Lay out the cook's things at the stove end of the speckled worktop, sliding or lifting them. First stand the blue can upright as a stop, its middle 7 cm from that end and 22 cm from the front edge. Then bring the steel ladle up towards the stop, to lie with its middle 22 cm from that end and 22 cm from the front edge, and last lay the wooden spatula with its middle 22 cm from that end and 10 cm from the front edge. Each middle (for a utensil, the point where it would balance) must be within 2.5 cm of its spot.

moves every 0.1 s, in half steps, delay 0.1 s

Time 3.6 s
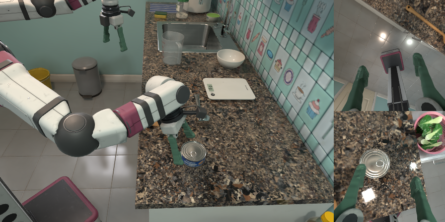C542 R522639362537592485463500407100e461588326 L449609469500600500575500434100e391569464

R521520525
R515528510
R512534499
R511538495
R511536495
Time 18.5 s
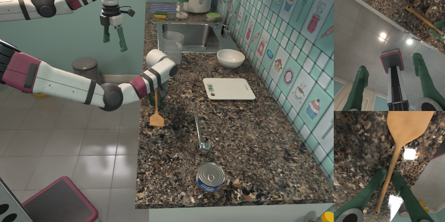C542 R494658437499600509400500493015e460609384 L449609469500600500575500434100e391569464

R500504500500500500485
hold
hold
hold
hold
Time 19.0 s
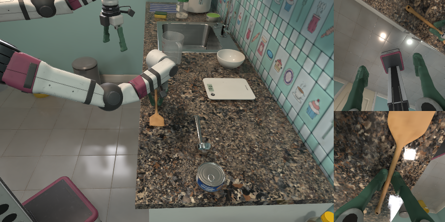C542 R494658437500600509400500493010e459609384 L449609469500600500575500434100e391569464

hold
R500500500
R500488500
R500474500
R500466500
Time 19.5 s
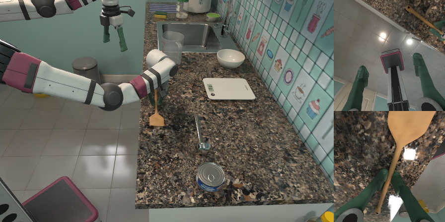C542 R494656437499600509400500493010e460609384 L449609469500600500575500434100e391569464

R498466500
R498478500
hold
hold
hold
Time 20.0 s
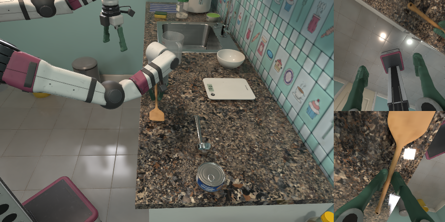C542 R494651437499600509400500493010e461607384 L449609469500600500575500434100e391569464

hold
hold
R498498502
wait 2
R500500500
hold
R500500496
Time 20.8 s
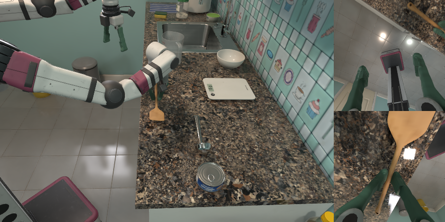C542 R494651438499600509400500493010e461607384 L449609469500600500575500434100e391569464

R504500480
R509500459
R516498431
R519498412
R522500402
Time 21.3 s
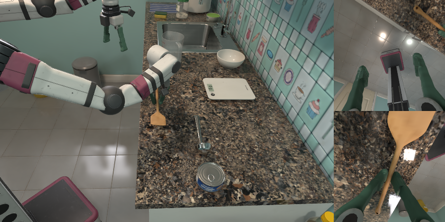C542 R497651427500600509400500493010e463608371 L449609470500600500575500434100e391569464

R522500398
R522500398
R522500400
R522502400
R522506404
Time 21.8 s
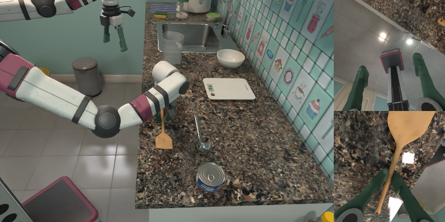C542 R503651396499600509400500493010e464604347 L449609469500600500575500434100e391569464

R518516420
R513524439
R508528467
R503526490
R500518500
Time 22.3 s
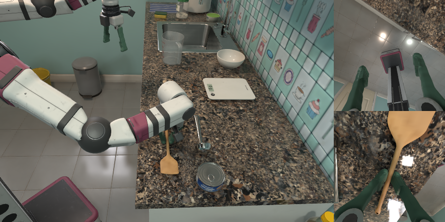C542 R506656382499600509400500493010e461603339 L449609469500600500575500434100e391569464

R498508500500500500510
R498502500
hold
hold
hold
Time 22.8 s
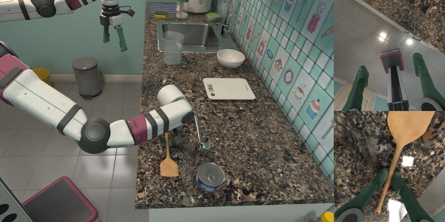C542 R506658382499600509400500493016e461603339 L449609469500600500575500434100e391569464

hold
hold
hold
R502482500
R500456498500500500533
R491426495
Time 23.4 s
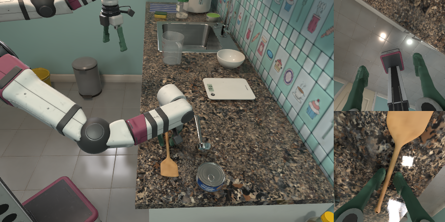C542 R506655382499600509400500493020e462601338 L449609469500600500575500434100e391569464

R479406491500500500540
R463402490500500500540 L496498500
R453410490500500500540
R459432493500500502540
R470456496500500504540
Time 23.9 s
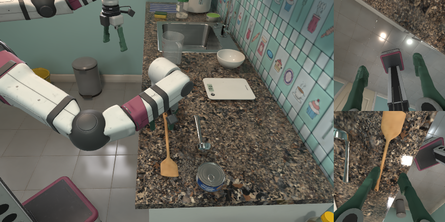C542 R498631380501600509400501493051e463585328 L449609469500600500575500434100e391569464

R484478498500500502540
R496494500500500502536
R500500500
hold
hold
